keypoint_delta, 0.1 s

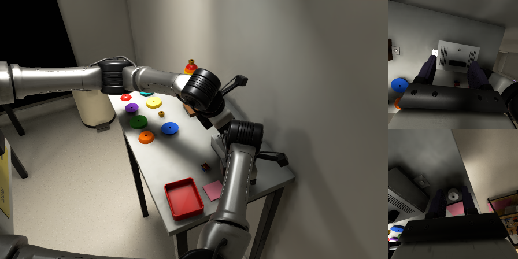R 110 660 475, 0 100 0, 18 0 -98, 34. L 86 579 603, 42 88 20, 43 0 -90, 66. Base. Camera 684, 0 70 72, 100 1 0

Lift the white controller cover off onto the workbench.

R497489494505498508507500508 L507514492494500510504500488 B500500500
